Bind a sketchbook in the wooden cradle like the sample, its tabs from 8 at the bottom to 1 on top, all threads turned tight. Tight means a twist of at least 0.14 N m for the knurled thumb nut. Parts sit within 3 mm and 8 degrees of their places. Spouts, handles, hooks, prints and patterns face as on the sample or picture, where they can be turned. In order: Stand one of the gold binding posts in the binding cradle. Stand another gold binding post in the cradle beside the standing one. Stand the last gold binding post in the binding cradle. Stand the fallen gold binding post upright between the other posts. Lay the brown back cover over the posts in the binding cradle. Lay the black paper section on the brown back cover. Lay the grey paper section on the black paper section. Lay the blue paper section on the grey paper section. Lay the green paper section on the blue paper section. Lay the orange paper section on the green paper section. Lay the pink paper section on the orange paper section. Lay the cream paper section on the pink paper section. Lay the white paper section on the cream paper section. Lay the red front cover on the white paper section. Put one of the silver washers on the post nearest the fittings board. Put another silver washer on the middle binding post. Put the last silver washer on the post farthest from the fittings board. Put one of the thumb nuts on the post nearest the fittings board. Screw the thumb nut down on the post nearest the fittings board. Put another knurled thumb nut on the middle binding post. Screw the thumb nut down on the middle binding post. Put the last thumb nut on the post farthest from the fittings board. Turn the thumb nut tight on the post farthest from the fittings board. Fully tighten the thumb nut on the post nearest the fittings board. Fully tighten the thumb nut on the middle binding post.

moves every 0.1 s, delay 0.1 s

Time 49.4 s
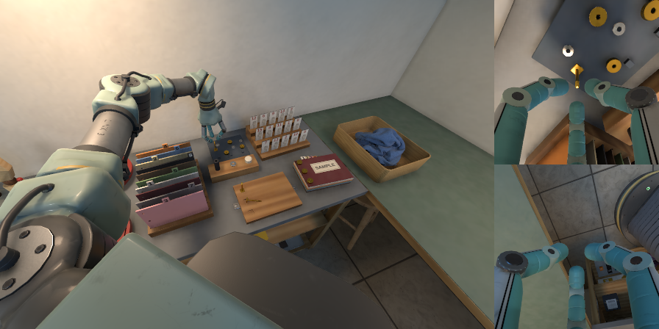C549 R647597193500600500411500546022t500481647i516509646m484509646e628551257 L465636408501600501600499495022t500519646i516491647m484491647e433558347 E528548

L500519497499495501500t500497500i497502500m503501500
L500527498t500499499i498501499m502501499
L500529498500498500500t500497499i496502498m504502498
L500527498t500501500i500500501m499500500
L500519498t500498500i497502499m503502499
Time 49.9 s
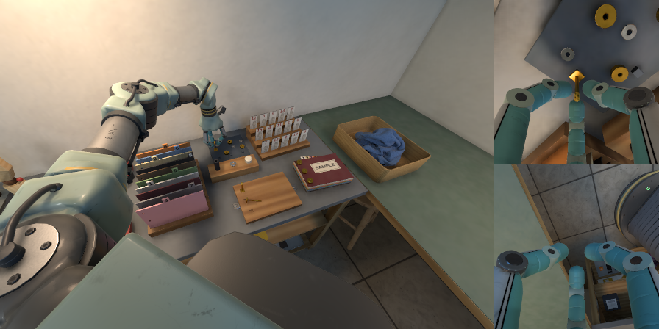C549 R647597193500600500411500546022t500481647i516509646m484509646e628551257 L464645408499600499600501500013t500516645i512493645m488493645e435563347 E528548

L500512498t500497500i496502499m504502499
Lt500500501i501499501m500500502
Lt500501500i499500500m499499501
Lt500497499i496502499m503502499
Lt500500501i502499501m498499501
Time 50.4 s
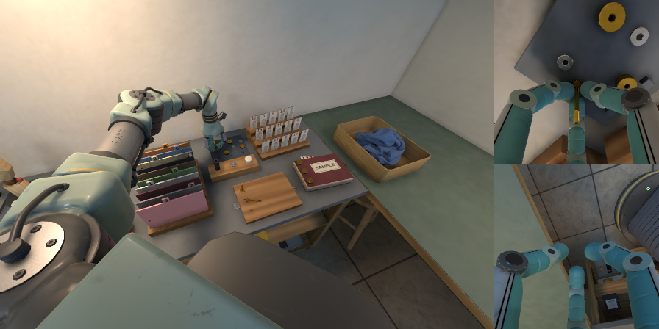C549 R647597192500600500411500546022t500481647i516509646m484509646e628551257 L465650407500600500600500500010t500515646i510494645m489494646e437566347 E528548

hold
hold
Lt500496500i498502501m503502501
Lt500495500m504502500
Lt500495500
